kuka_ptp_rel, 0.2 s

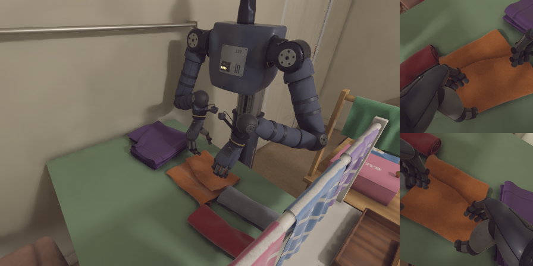R joints 10 16 -55 126 8 -102 77, 300 10 888, -34 30 -89, 91 -15 -39, 57, tips 15 11 124, 21 83 125, 4 83 125, -12 84 122, -28 85 110. L joints 0 32 -24 128 34 -92 38, 338 145 888, -41 -18 -89, -91 15 39, 57, tips 15 -11 124, 21 -83 125, 4 -83 125, -13 -83 121, -28 -85 109. Torso joints 789. Base. Camera 909 486 1441, -66 -54 -53, -65 76 3

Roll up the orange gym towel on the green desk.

R: PTP_REL {A1 1.29, A2 -0.41, A3 0.14, A4 0.25, A5 -0.74, A6 -0.55, A7 -0.41}
R: GRIP(57.1)
L: PTP_REL {A1 1.05, A2 -0.07, A3 0.31, A4 0.45, A5 -0.21, A6 -0.01, A7 -0.09}
L: GRIP(56.8)
